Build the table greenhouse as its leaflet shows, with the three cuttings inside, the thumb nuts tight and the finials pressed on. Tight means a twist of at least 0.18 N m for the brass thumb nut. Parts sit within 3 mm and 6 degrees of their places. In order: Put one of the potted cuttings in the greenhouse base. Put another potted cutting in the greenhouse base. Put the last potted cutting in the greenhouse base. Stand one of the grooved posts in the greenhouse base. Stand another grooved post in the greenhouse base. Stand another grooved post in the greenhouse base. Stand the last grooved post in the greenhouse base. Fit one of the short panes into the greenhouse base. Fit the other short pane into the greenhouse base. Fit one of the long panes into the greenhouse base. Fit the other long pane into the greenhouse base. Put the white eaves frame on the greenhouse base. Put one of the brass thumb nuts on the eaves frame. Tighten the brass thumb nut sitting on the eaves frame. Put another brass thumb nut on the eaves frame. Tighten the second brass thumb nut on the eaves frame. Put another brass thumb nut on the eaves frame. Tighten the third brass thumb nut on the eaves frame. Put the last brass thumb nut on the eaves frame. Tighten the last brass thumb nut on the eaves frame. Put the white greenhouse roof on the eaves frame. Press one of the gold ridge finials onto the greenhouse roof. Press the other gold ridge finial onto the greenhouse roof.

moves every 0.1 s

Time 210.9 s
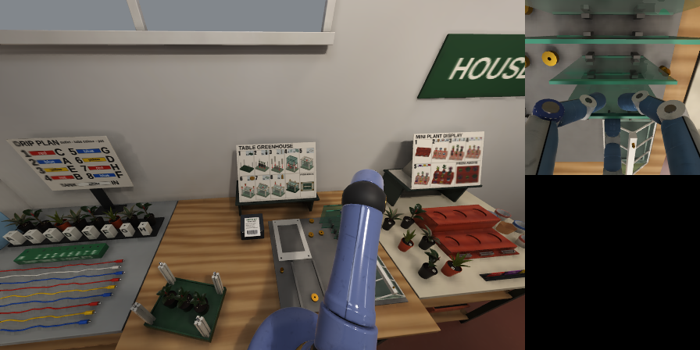C535 R606669389500600500591500458016t500483645i513508645m487508645e562577327

hold
hold
hold
Rt500504500i496498500m503498500
hold
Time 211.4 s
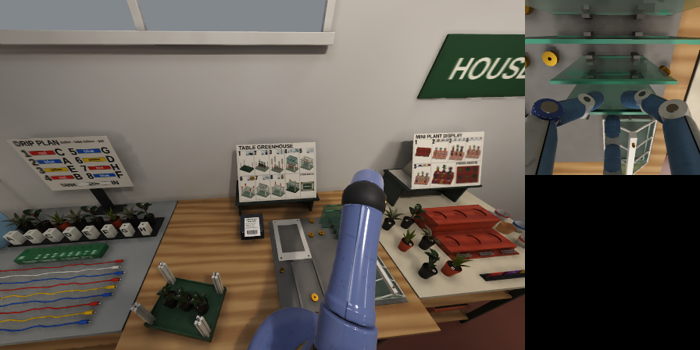C535 R606669389500600500591500458022t500481646i516509646m483510646e562577327

Rt500505500i496498500m504498500
Rt500505500i496498500m504498500
Rt500504500i496498500m504498500
Rt500505500i496498500m504498500
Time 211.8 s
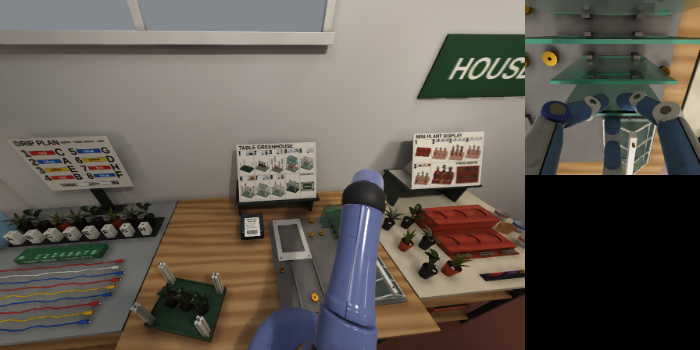C535 R606669389500600500591500458010t500488646i511507647m488507646e562577327

Rt500505500i496498500m504498500
Rt500505500i496497500m504497500
Rt500505500i495497500m500499500
Rt500505500i495497500
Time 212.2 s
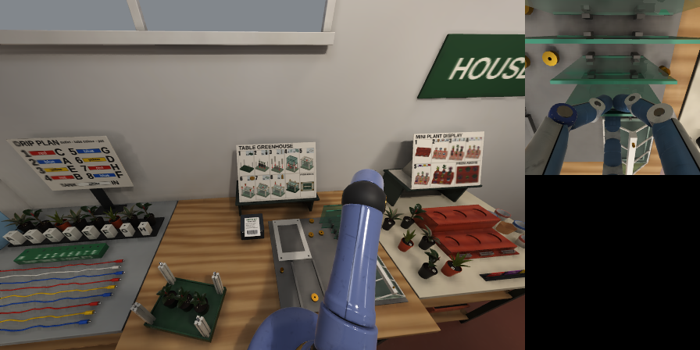C535 R606669389500600500591500458003t500492647i508504647m490506647e562577327

Rt500505497i494497496m507496496
Rt500509494i489494492m514492492
Rt500512491i484491487m519489488
Ri485491489
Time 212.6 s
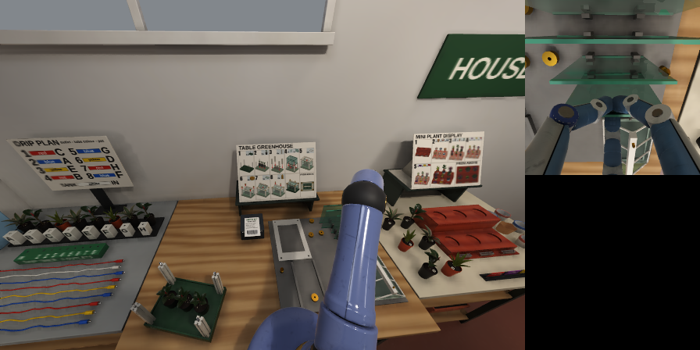C535 R606669389500600500591500458000t500493646i506503646m491506646e562577327

Rt500512493i485491489m517490489
hold
hold
R500486500
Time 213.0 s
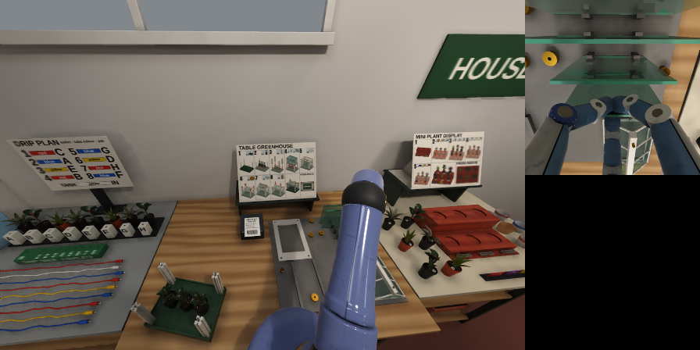C535 R606669389500600500591500458000t500493646i506503646m491505646e562577327

R500470500
R498456499
R492451498500499500500
R475461495500498500500
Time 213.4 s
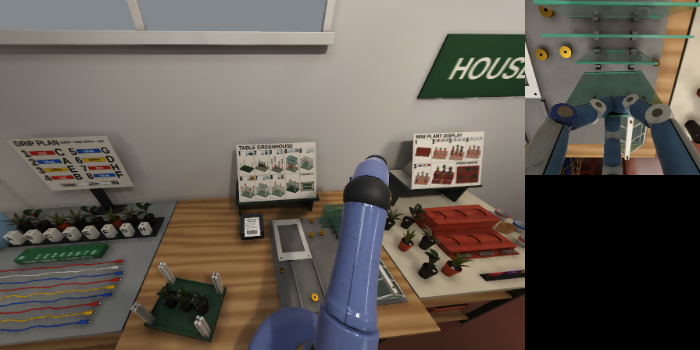C535 R605653388500600500591500459000t500493646i506503646m491505646e559570323

R457476492499496500500
R447486490499495500500
R445490490499495500500
R445492490499495501500
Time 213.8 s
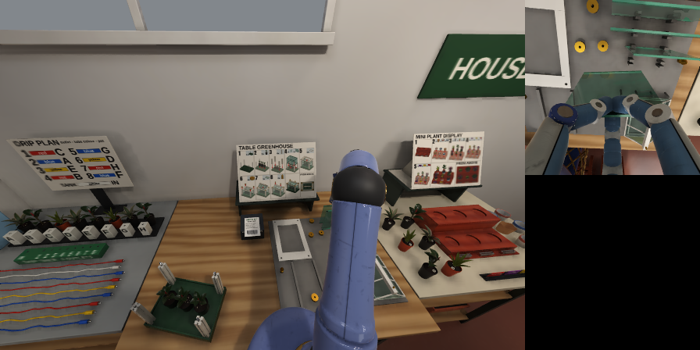C535 R581644384501600500594499466000t500493646i506503646m491505646e547559316

R444492490499495501500
R444492490500495501500
R445491489500495501500
R445491489499495501500
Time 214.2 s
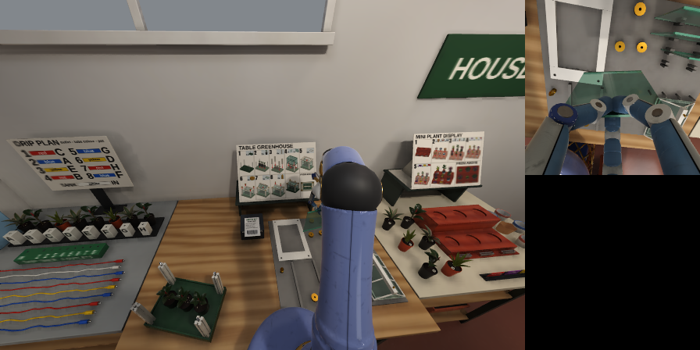C535 R557641379500600500596500473000t500493646i506503646m491505646e537551307

R445492490499495500500
R445492489499495500500
R445491488499495501500
R446491487499494501500
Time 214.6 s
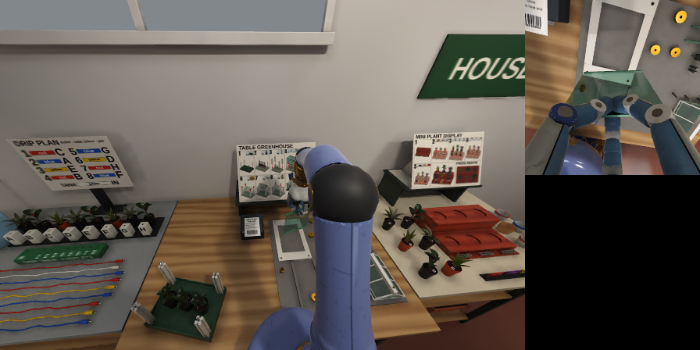C535 R533637374500600500598500481000t500493646i506503646m491505646e530547299

R446492486500493501500
R446492485500492501500
R447492484499491501500
R447492484499491501500
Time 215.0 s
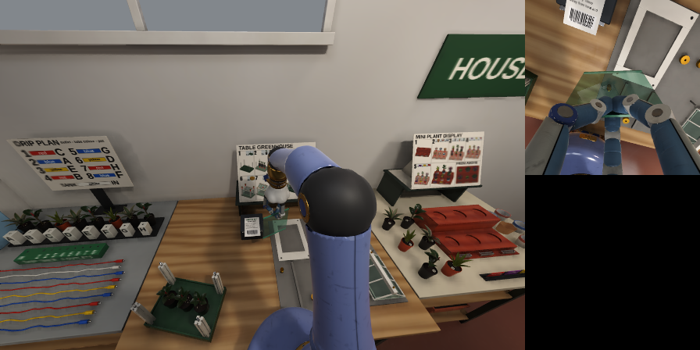C535 R510634368500600499600500493000t500493646i506503646m491505646e525544293

R447492483500491501500
R447491481500491501500
R448491480500490501500
R448492479500489501500
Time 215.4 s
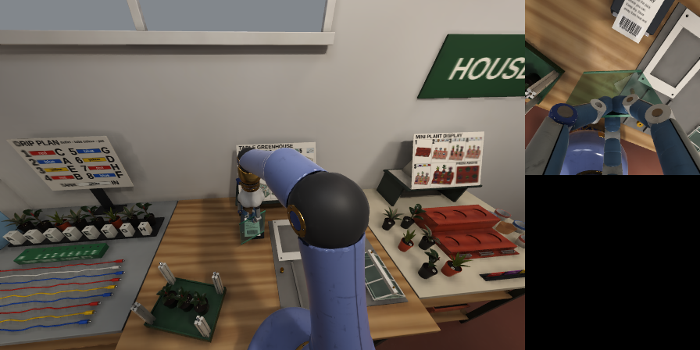C535 R487630359499600500600501508000t500493646i506503646m491505646e520544289

R449492478499489500500
R449492478499488500500
R449492477500487501500
R450491476500487501500
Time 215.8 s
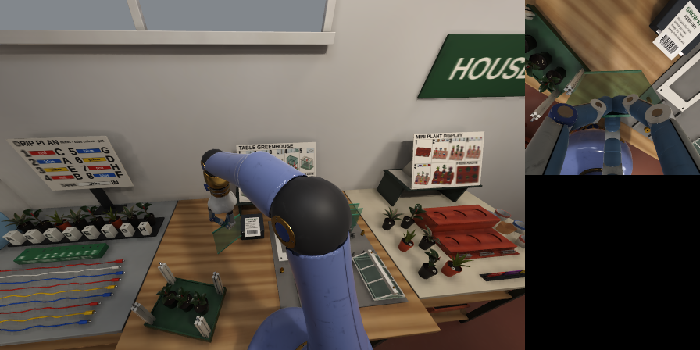C535 R468628350499600499597501523000t500493646i506503646m491505646e515544287

R451491475500487501500
R450492474500486501500
R450492473500486501500e484507504
R451492473499486501500
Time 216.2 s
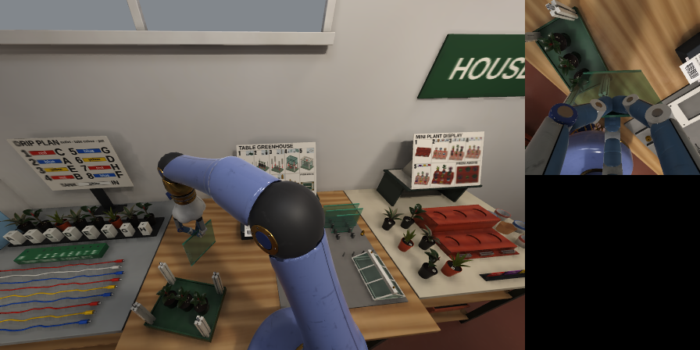C535 R443623338499600499589501545000t500493646i506503646m491505646e508547288

R452492474499486501500
R451492473500486501500
R451492473500486501500
R451492473500485502500
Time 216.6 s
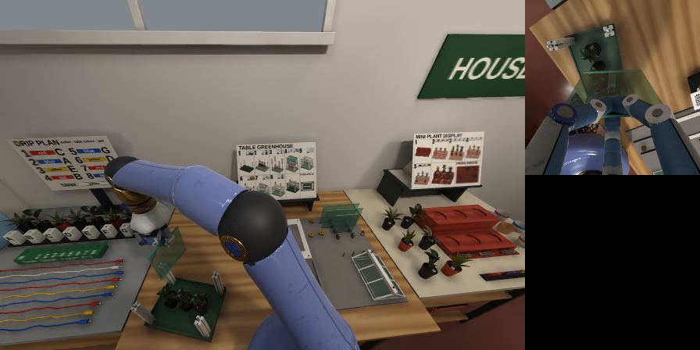C535 R422620326499600498577502563000t500493646i506503646m491505646e497552290

R452493474500485502500
R455498475500487501500
R460504478500489501500
R475512487500493501500
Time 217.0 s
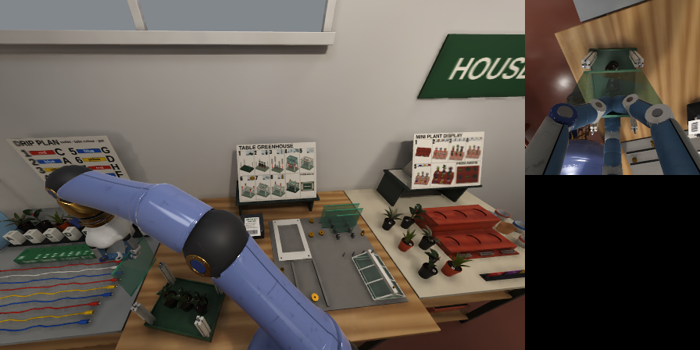C535 R404620316499600498564502577000t500493646i506503646m491505646e483562290

R490517495500497501500
R499512499
hold
hold
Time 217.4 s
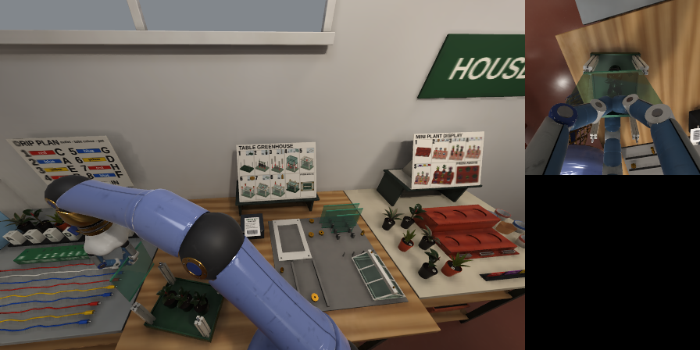C535 R403624315498600498563503577000t500493646i506503646m491505646e481564290

hold
R501505501501501499500
R501511502501501497500
R501513502501501496500
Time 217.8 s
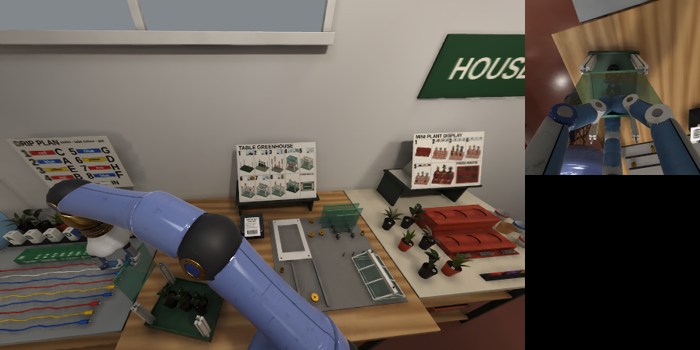C535 R403628316501600499564500577000t500493646i506503646m491505646e480564290

R501511501501502497500
R501506500
hold
hold
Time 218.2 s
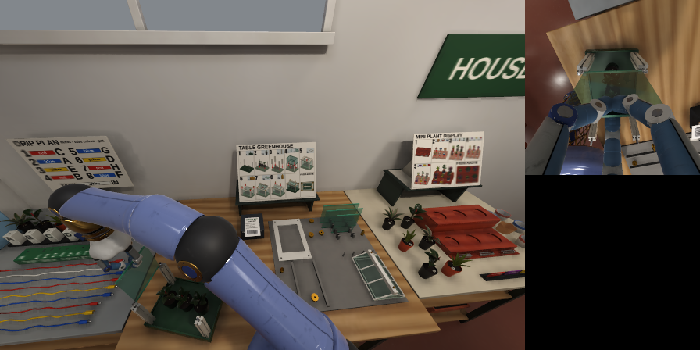C535 R403630316503600500565498576000t500493646i506503646m491505646e479566290

hold
R501501499
R501502499
R501504500
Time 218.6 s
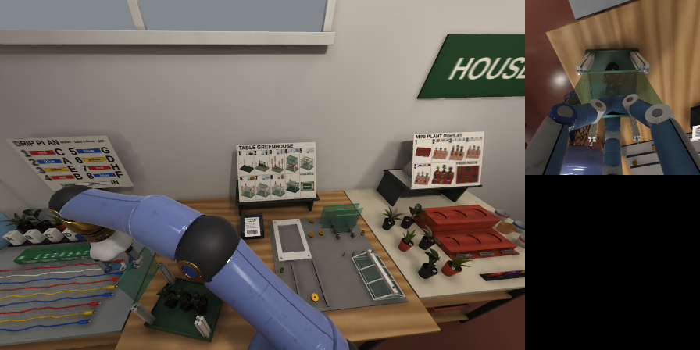C535 R404631316503600500565498576000t500493646i506503646m491505646e479565290

R501506500
R500506500
R500506500
hold
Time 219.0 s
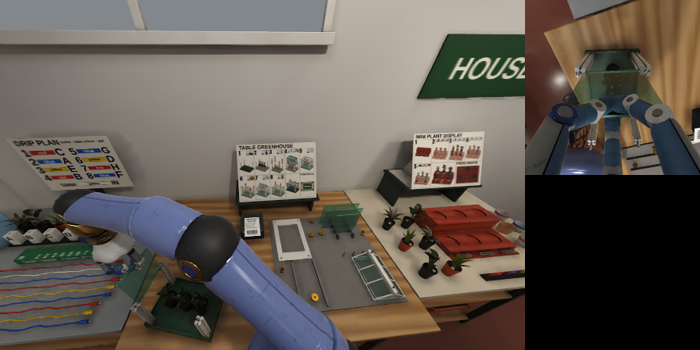C535 R404634316503600500565498576000t500493646i506503646m491505646e479565290

hold
hold
R499505500500501500500t500511494i486493491m515491491
R499511500500502500500t500510495i487493492m514492492
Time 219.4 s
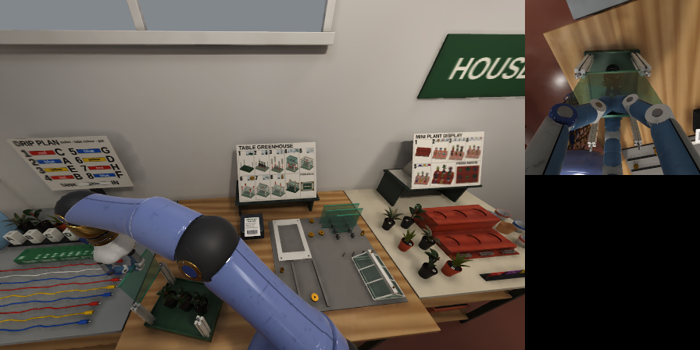C535 R403635316503600500566498575000t500493646i506503646m491505646e479566290

R499518500i488494492
R500523500t500509495m513492492
R500523500i489494493m513493493
R500519500
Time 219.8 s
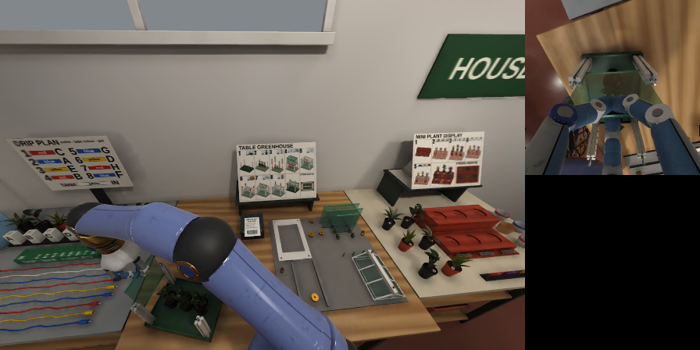C535 R403645316503600500567498574000t500493646i506503646m491505647e478567291

R500511500m512493493
Rt500509496
Ri489495494
hold
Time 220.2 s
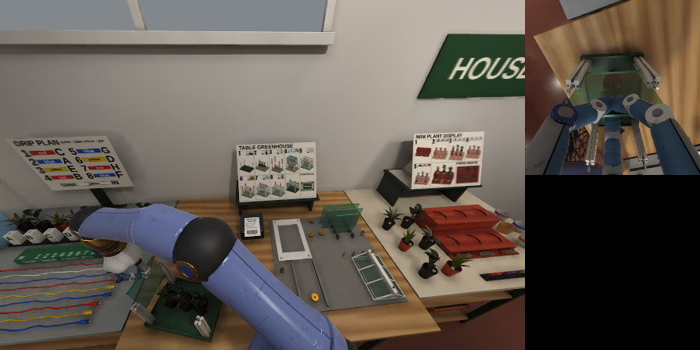C535 R403647316503600500567498574000t500493646i506503646m491505647e477568291

R500502500
R500511500t500508495
R500522500
R500529500
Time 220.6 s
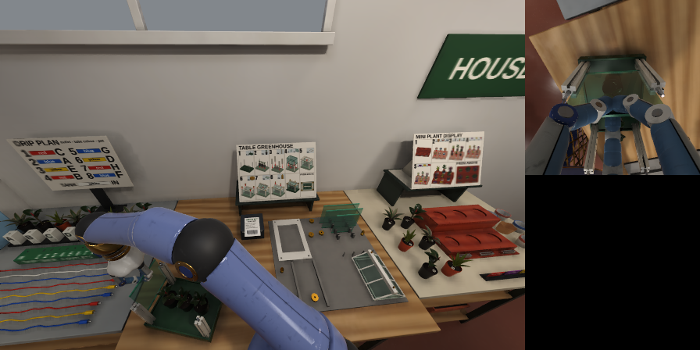C535 R403653316503600500567498574000t500493646i506503646m491506647e476569291

R500530500
R500526500
R500520500
R500514500
